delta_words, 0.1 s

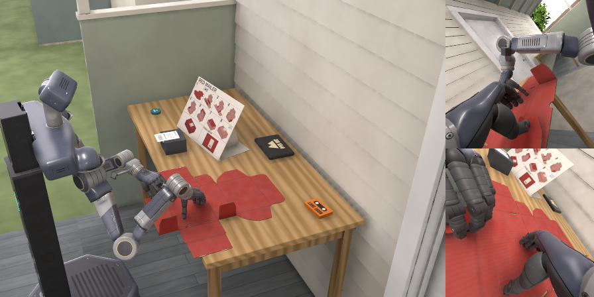R -133 1289 1609, 2 100 2, 40 -2 92, 91, tips 15 -6 124, 21 99 125, 4 100 125, -13 99 122, -28 98 105. L -271 1262 1646, 44 83 -34, -66 56 51, 38, tips 16 -22 124, 21 -74 125, 4 -75 125, -12 -75 121, -28 -77 109. Base. Camera 2085, 0 52 85, 100 0 0

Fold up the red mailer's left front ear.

R down 11 near 1 tipleft 1 close 15t501506502i500500500m501499501r500500500l500501500 L left 7 up 31 away 5 tipaway 0 open 2t499502500i500500500m500500499r500500500l500500500 B500500500
